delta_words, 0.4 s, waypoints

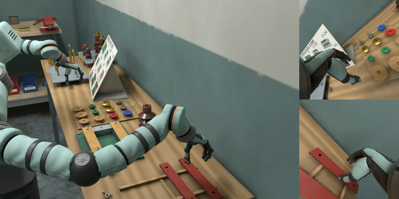R 145 606 892, -1 100 0, 92 1 38, 47, tips 13 9 104, 18 69 105, 4 69 105. L -377 541 1477, 0 100 0, -80 0 -59, 53, tips 13 -7 104, 17 -72 105, 3 -72 105. Base. Camera 1493, -1 40 92, 100 2 0

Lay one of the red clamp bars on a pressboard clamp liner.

R right 10 down 21 near 4 tipaway 0 close 1t500500500i500500500m500499500 L right 0 tipaway 0 open 1t500500500i500500500m500500500 B500500500
